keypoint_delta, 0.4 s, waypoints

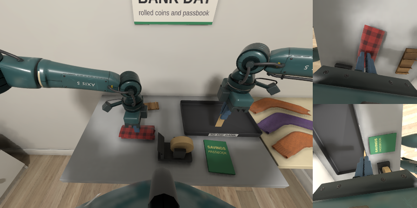R 239 351 312, 0 100 0, -4 0 -100, 1. L -76 430 314, 1 100 -1, 5 1 100, 6. Base. Camera 1268, 0 69 73, 100 0 0

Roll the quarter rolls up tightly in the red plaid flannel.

R500500500500500495500500504 L502511519500500504499499495 B500500500
